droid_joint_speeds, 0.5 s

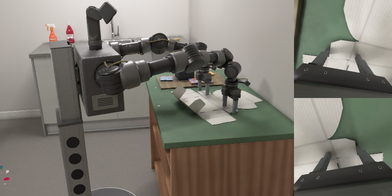R joints 100 -3 -137 34 -66 47 -47, 700 -168 20, 0 5 -100, 1 -100 -5, 80. L joints 101 -9 -143 35 -59 52 -36, 698 116 20, 0 -5 -100, 1 -100 5, 80. Torso joints 645. Base. Camera -154 -1461 652, 28 89 -35, 95 -31 -4

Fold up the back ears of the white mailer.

[0.08, 0.10, 0.11, 0.04, 0.00, 0.09, -0.04, 0.52, 0.08, 0.11, 0.20, 0.04, -0.06, 0.00, -0.09, 0.52, 0.000, 0.000, 0.000, 0.000]
